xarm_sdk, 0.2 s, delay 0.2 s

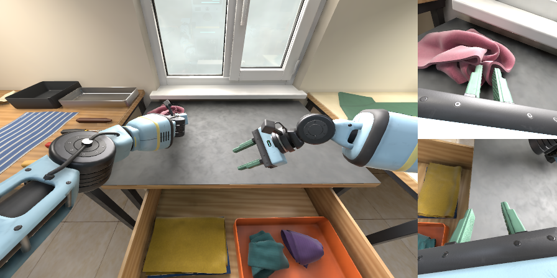R 524 -99 262, 10 73 -68, 92 18 34, 49. L 865 181 196, 90 25 -36, 27 -96 0, 19. Base. Head 0 43. Camera 241 0 611, 73 0 -68, 0 -100 0
right.set_servo_cartesian([523.7, -99.1, 261.7, 153.6, -40.8, 119.0])
right.set_gripper_position(377)
left.set_servo_cartesian([864.8, 180.5, 196.3, -179.3, -68.9, 14.8])
left.set_gripper_position(149)
base.move(0.0, 0.0, 0.0)
head.move(-0.1, 43.0)

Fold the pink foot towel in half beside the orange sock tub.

right.set_servo_cartesian([523.9, -99.3, 261.8, 153.7, -40.8, 119.0])
left.set_servo_cartesian([870.3, 184.3, 195.2, -179.4, -68.9, 14.9])
left.set_gripper_position(143)
